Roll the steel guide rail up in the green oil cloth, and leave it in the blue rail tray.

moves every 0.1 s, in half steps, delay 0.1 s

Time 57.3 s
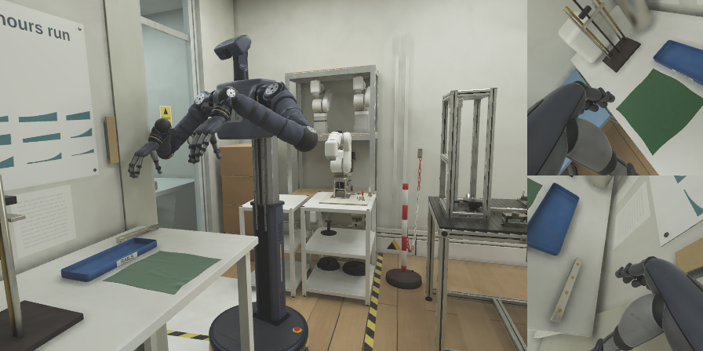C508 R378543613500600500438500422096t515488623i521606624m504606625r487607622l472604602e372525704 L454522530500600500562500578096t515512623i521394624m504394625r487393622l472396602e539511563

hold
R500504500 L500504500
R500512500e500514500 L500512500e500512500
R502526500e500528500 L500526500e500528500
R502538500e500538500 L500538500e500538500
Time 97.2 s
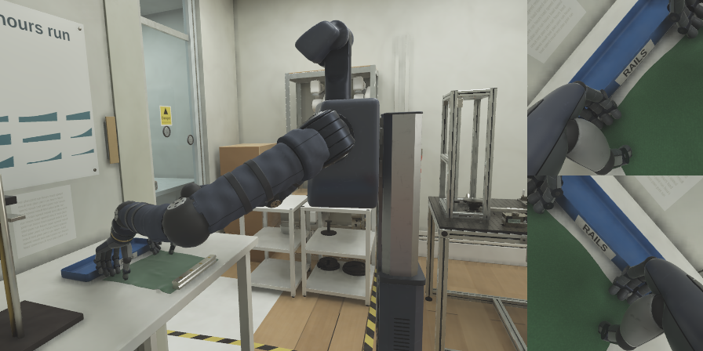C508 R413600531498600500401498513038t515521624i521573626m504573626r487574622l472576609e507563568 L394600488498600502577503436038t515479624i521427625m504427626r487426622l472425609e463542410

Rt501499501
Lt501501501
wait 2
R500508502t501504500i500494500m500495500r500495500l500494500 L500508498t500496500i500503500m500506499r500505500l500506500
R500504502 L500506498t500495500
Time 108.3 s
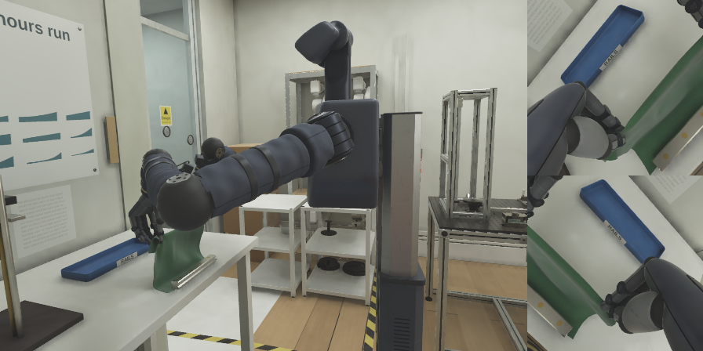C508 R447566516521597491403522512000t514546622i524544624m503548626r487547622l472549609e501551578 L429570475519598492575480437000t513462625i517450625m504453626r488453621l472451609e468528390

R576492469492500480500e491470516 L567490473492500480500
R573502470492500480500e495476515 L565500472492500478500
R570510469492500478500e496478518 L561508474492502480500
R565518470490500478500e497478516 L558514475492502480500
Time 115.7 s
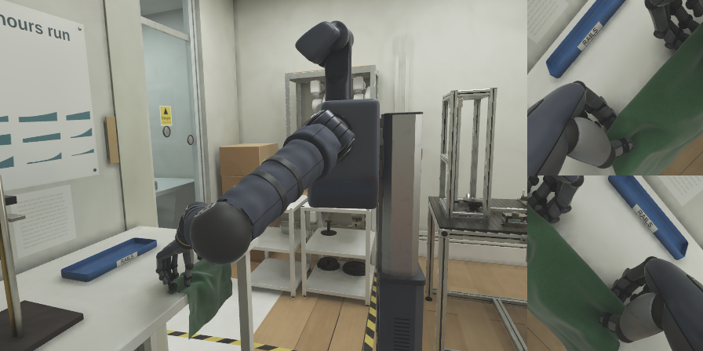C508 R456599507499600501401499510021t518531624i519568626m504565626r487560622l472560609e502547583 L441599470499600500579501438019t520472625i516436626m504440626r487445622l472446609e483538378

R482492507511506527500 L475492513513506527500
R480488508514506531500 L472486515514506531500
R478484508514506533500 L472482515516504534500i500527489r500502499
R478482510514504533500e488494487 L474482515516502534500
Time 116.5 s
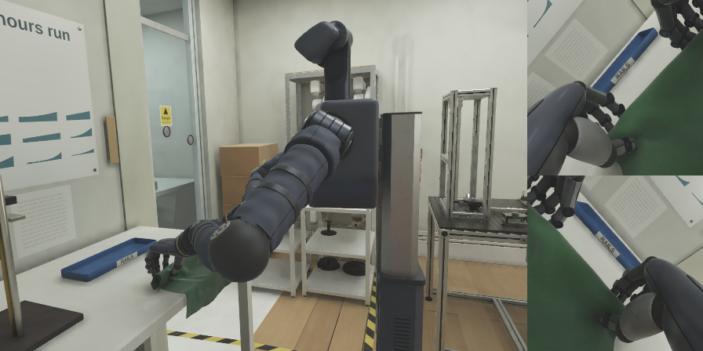C508 R446595512459589519410457511021t518531625i519568625m505564626r487560622l472560609e499547579 L429594476459589518567543439019t524474625i530437626m504443626r487448622l472446609e491546377

R471476510516500534500 L476480518516504534500t498450476i491527489r500501500
R467474512515500536500e488490489 L472478519516502534500i491527489m502514493r500501500e529548520
R462470517515500536500e493494493 L465472519518500534500i495528488e527552528
R457464520514500533500e504504501 L459464522516500532500i500528488r500502499l500501500e523554537
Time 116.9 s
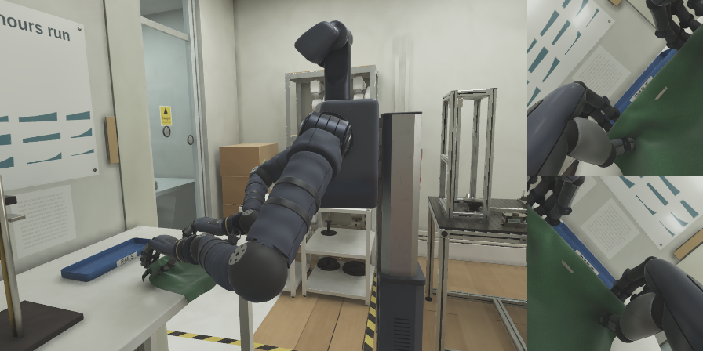C508 R439590515439574529424435505021t518531625i519568625m505565626r487560622l472560609e498547577 L422590479439574528553565445018t522473626i519438627m502442627r487448622l472448609e497555380

R450456523512500529500 L452454527515500528500m503516493e510548543
R446446526509500524500 L447444528511500525500e493536545
R444440525508500520500 L445440530510500520500e477522542
R444436523505500513500 L445436530507500514500m500516492r501501500e464506538
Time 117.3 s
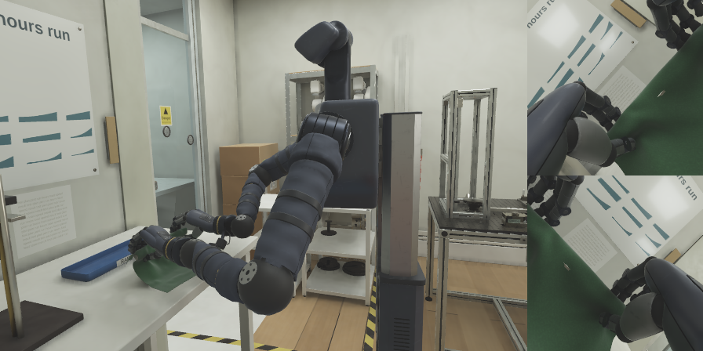C508 R428581520425556535439421498021t518531625i519568625m505564626r487560622l472560609e497545578 L411581484425557535537579452018t523473626i523438627m505442627r487450621l472449609e499565388

R444434523502500509500 L447432528505500507500t498450476e449486528
R446430524501500504500 L449430528e439472520
R448430524 L449430528502500502500e435462519
R450434523 L452432527i497529488r500501500l500501500
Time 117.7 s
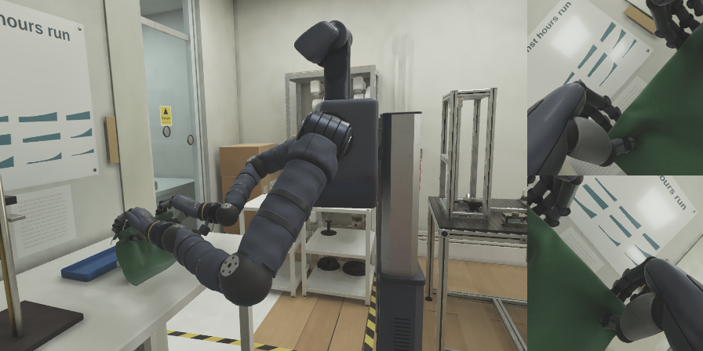C508 R416568526422550537444417495021t518531625i519567625m505564626r487560622l472560609e494536581 L399568490422550537532583454018t523473626i523438627m501443627r488450622l472449609e489563394

R458442518 L461440523t498449475
R471458512 L472454517m504516492
R489476506 L488472508i499529487r500502499
R500490500
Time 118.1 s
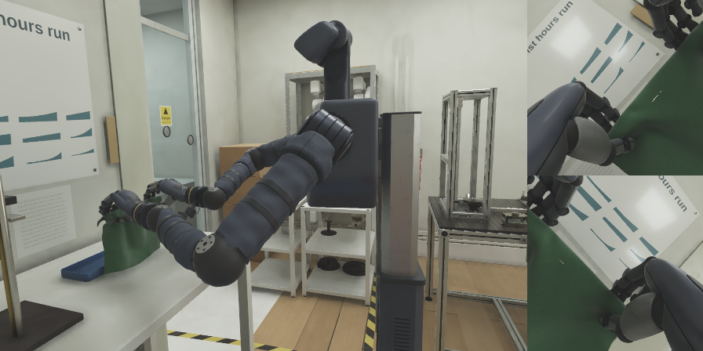C508 R406556530422550537444417495020t518531625i519567625m505565626r487560622l472560609e493529583 L390557495421550537531583454018t522473626i520438627m502443627r487449622l472450609e479556398

L504494501
hold
hold
R514510491 L517510495
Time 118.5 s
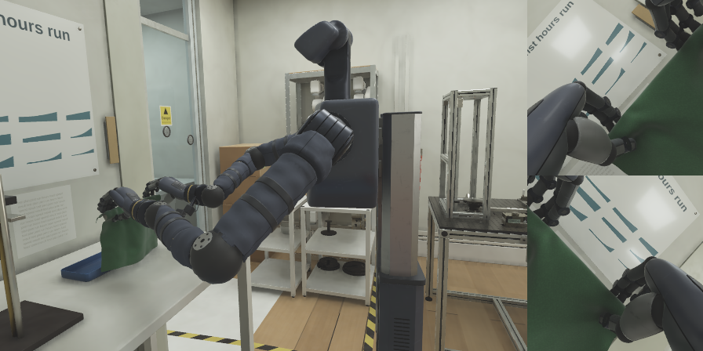C508 R406555530422550537444417495020t518531625i519567625m505564626r487560622l472560609e493529583 L389555495421550537532583454018t523474626i522438627m506443627r487450622l472450609e478555398

R529526486 L531526488
R546542477 L544540483
R552548474e505530487 L553546478500500498500e546528477
R555554472496500497500e505530487 L556552477499500496500e544518472
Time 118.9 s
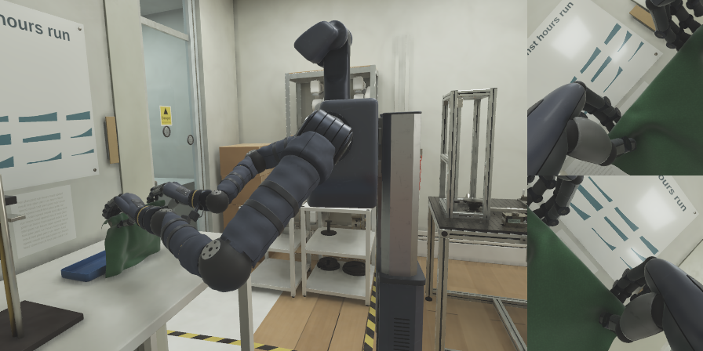C508 R411561528422550537445417495020t518531625i519567625m505564626r487560622l472560609e494533583 L394561492421550537532583454018t523474626i522438627m506443627r487450622l472450609e483559396

R552554474495500493500e507532487 L553554478497500493500
R552556474494500489500 L553556478496500489500
R552554476493500486500 L553554480495500485500
R552552476491500482500 L551552480492500480500
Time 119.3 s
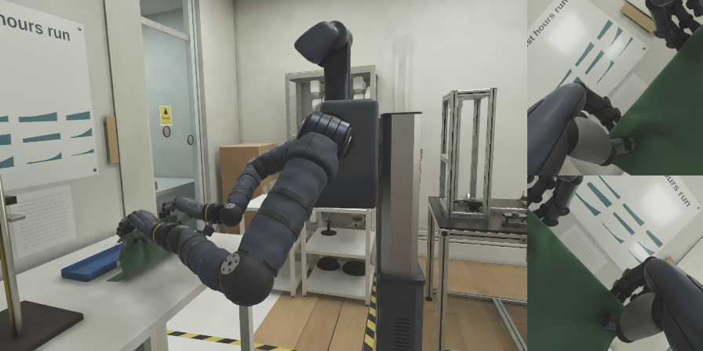C508 R422573523424555535440420497020t518531625i519567625m505564626r487560622l472560609e496540580 L405573487424555535536581453018t523474626i522438627m506443627r487450622l472450609e492562390

R548548475488500477500e510524492 L549548481489500475500
R541538478487500473500e507514497 L540536484488500471500
R532528482484500468500e505508503 L533526488486502469500
R527522487482500466500e507504507 L528522491484502466500
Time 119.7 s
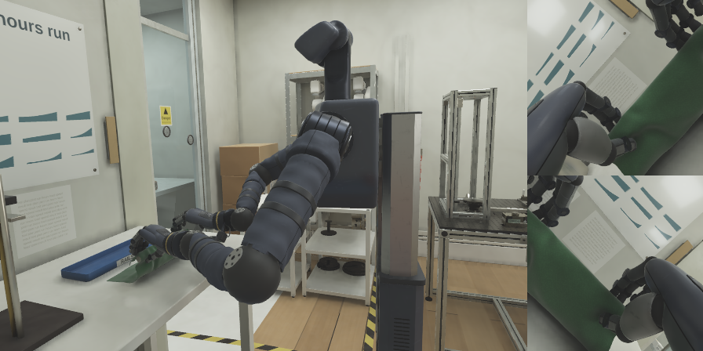C508 R432584518434569531428430503020t518531625i519567625m505564626r487560622l472560609e498545579 L415584483434569530549570447018t523474626i522438627m506443627r487450622l472450609e493556383

R523516488484500466500e504500509 L524516493484500466500
R521514488484500466500e504498509 L522512492484500466500
R521512488482500466500e504498509 L522512492485500464500
R518512489482500466500 L522510494485500464500
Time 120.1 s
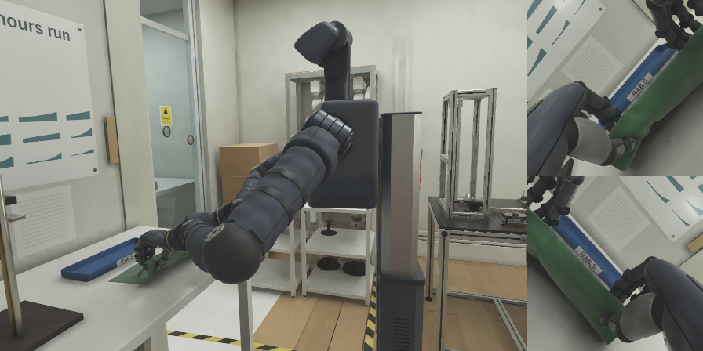C508 R437589516454586522413451510020t518531625i519567625m505564626r487560622l472560609e499546581 L420589480453586522563549440018t523474626i522438627m506443627r487450622l472450609e486546380

R518512489484500466500 L520512494485500464500
R518512489484500466500 L520512494484500466500
R520514490482500466500 L522514494484500466500
R520516490484500468500e503498507 L522514494486502469500
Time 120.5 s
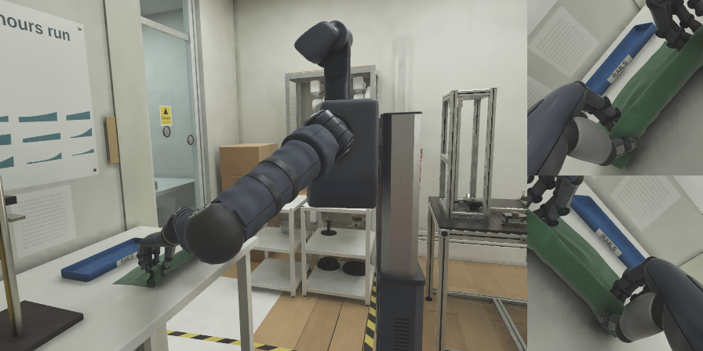C508 R441593514477597512404475515020t518531625i519567625m505565626r487560623l472560609e500546582 L425593478476596511573525436018t523474626i522438627m506443627r487451622l472450609e480538381

R520516490487500473500e501498504 L522516494488502471500
R516514491490498480500 L517514495490500478500
R514512493493500486500 L515510497493500484500
R507504493495500493500 L508504500496500491500
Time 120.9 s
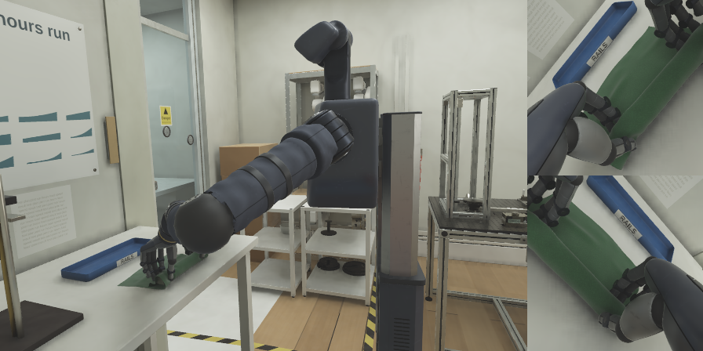C508 R446597512496600502401496516020t518531625i519567625m505565626r487560623l472560609e501546583 L429597476496600502575504434018t523473626i522438627m506443627r487450622l472450609e476536384

hold
R503498496
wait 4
Rt502539482i501478493m500487495r500499499l500501500 Lt500454479i498526489m499515493r500499500l500498500
Rt499520493i501491497m500497497r500507500l500509501 Lt497472491i499509496m499501497r500490501l498490502
Rt497493500i501506500m500511499r500516500l500517501 Lt493500498i500490498m499481500r499475501l498477502
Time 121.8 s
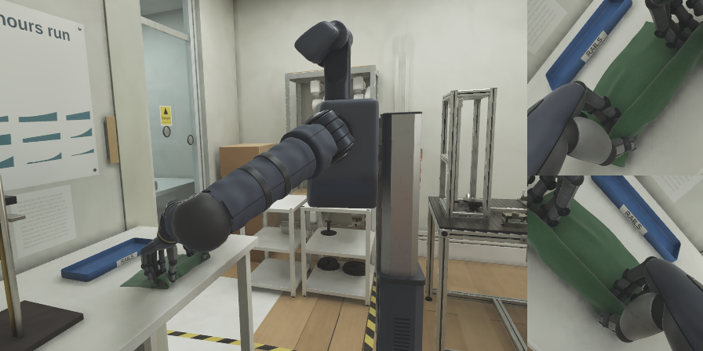C508 R446598511499600501401499516020t518531625i520568626m504565626r487560622l472560609e501546583 L430598476499600500575500434018t523473626i521438627m505443627r487450622l472449609e475535385

Rt497481500i501512500m500515499r501514500l500515500 Lt492515499i501486499m500479499r500473500l501471499
Rt497478500i501512500m500515500r501511499l501512499 Lt493521499i501485498m500482498r501482499
Rt499486500i500508500m500507500r500508499l501508499 L502500498t497515499m500492498r501491499l501490498
Rt500496500i500502500 Lt500504499i500496499l501497499
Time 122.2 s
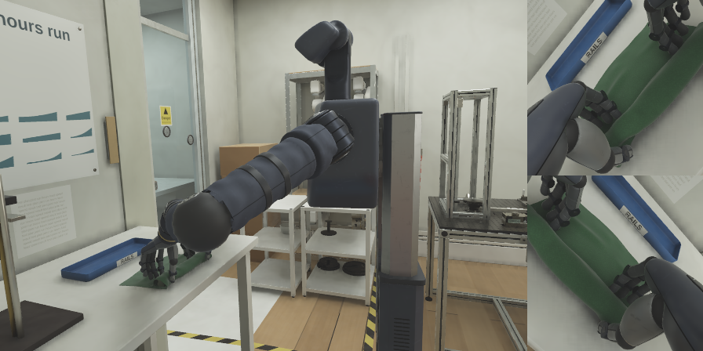C508 R447597511499600500401499516048t515516625i521579626m504579625r488576622l472578610e501546583 L430597476500600500575500434047t515484625i521423626m504422626r487422622l472420610e475535385

Li500500501
Rt500501500 Lt500499500
hold
hold
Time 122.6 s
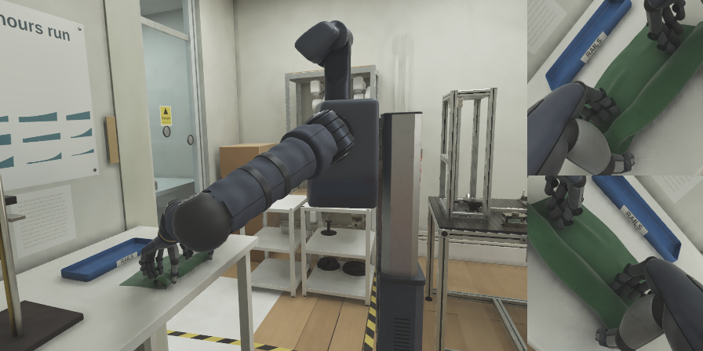C508 R447598511499600500401499516054t515512625i521581626m504581625r487582621l473583609e501546583 L430598476500600500575500434054t515488624i521419626m504419625r487419622l473417609e475535385

hold
R500494500 L500496500
R500482500 L500484500
R500468502 L500470500
R497456504 L498458500
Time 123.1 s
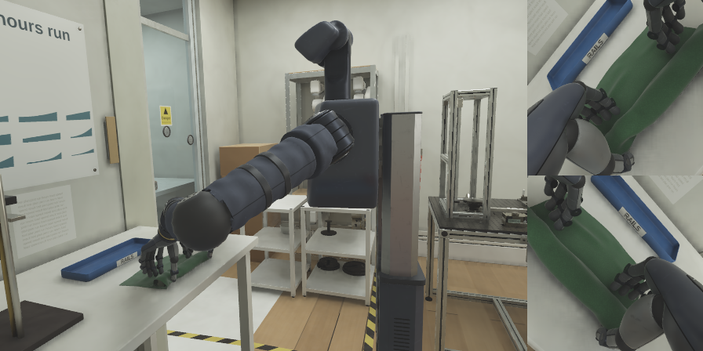C508 R447595511499600500401499516054t515512625i521581626m504581625r487582621l473583609e501546583 L430595476500600500575500434054t515488624i521419626m504419625r487419622l473417609e475535384

R480456510 L484458507
R448470526e488470508 L455468519e473486523
R427490538e490474508 L435486528
R422506541e495484505 L430506531
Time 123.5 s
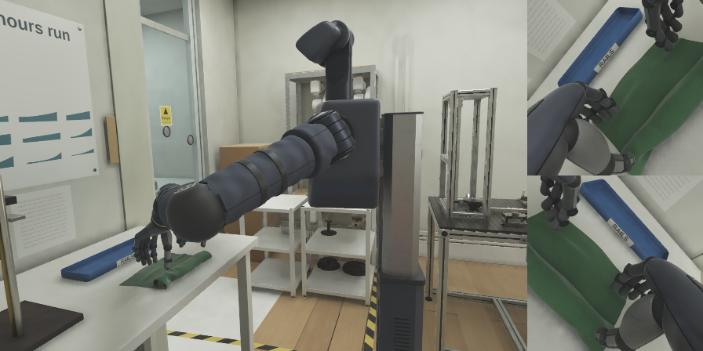C508 R439587515499600501401499516054t515512625i521581626m504581625r487582621l473583609e499541584 L424588478500600500575500434054t515488624i521419626m504419625r487419622l473417609e472532386

R436518534 L444518525
R459520520 L462518515
R480516510 L480514508
L493508503
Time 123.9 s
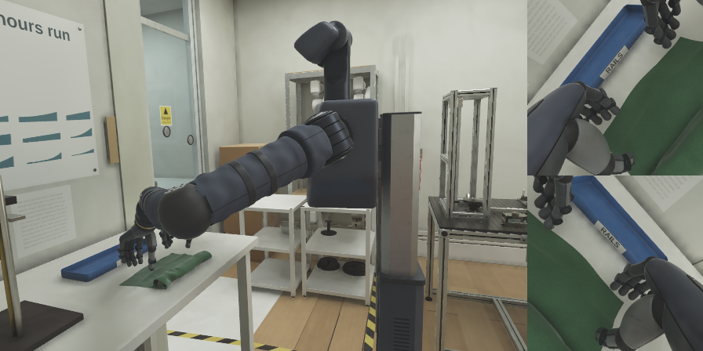C508 R427591521500600500401500516054t515512625i521581626m504581625r487582621l473583609e498539584 L413591483500600500575500434054t515488624i521419626m504419625r487419622l473417609e467533394

hold
hold
hold
R498512498 L496512499
R495524495500500502500 L493524496502500502500
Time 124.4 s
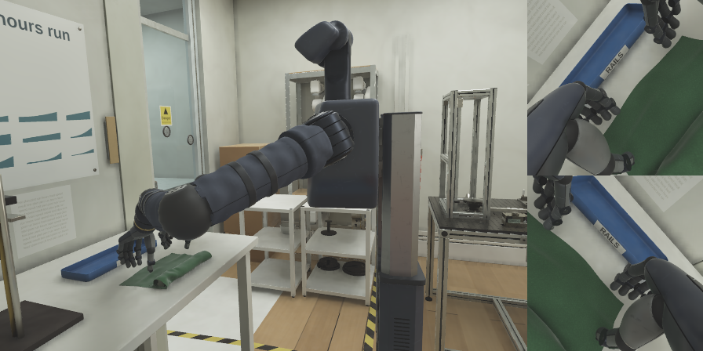C508 R427592521500600500401499516054t515512625i521581626m504581625r487582621l473583609e498540584 L413592483500600500575500434054t515488624i521419626m504419625r487419622l473417609e466534395

R497530495 L496528499
R498528498 L498526500
R500522500 L500522500
R502516500 L500516500
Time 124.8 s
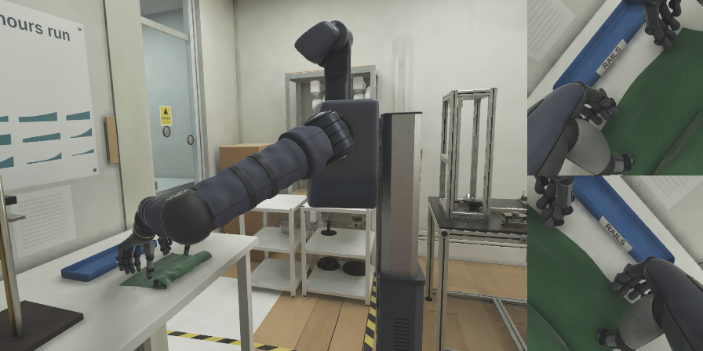C508 R426597520499600500401499516054t515512625i521581626m504581625r487582621l473583609e499543583 L412597483499600501575501434054t515488624i521419626m504419625r487419622l473417609e467536396

R502512500 L500512500
R500508500 L500508500
hold
Li500500499
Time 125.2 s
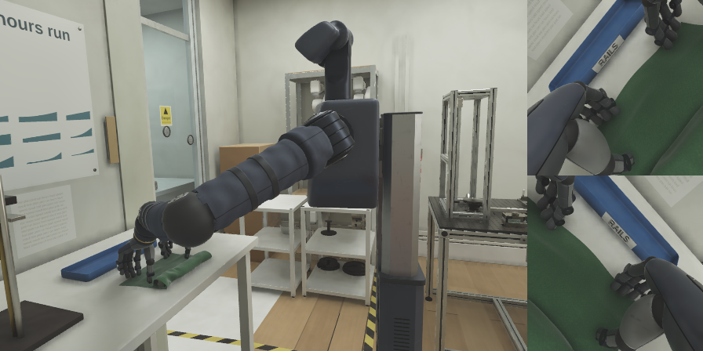C508 R426600520499600500401499516054t515512624i521581626m504581625r487582621l473583609e499544582 L412600483499600501575502434054t515488624i521419626m504419625r487419622l473417609e467537396

hold
Lt501499501
Rt501504500i500496500m500496500r500496500l500497500 Lt501495500i500504500m500504500r500504500l500506500
Rt500505500i500495500m500495500r500495500l500496500 L500504498i500505500r500505500
R502504500i500495500m500495500r500495500 L502504498t500495500m500504500r500505500l500506500
R504504501t500505500i500494500m500495500r500495500l500496500 L503504496t500496500i500504500m500504500r500505500l500506500
